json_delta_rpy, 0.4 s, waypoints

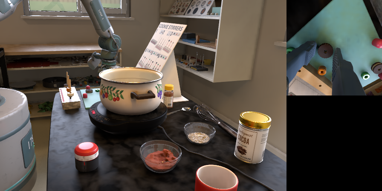R 461 371 27, -5 7 -100, -60 80 9, 43. Base. Camera 284 -710 397, 29 90 -32, 95 -30 2

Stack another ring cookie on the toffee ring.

{"arm": {"position": {"x": 0.7, "y": -1.8, "z": -5.0}, "rotation": {"roll": -0.1, "pitch": 0.0, "yaw": 0.0}, "grip": 0.34}, "base": {"forward": 0.0, "left": 0.1, "turn_left": 0.0}}
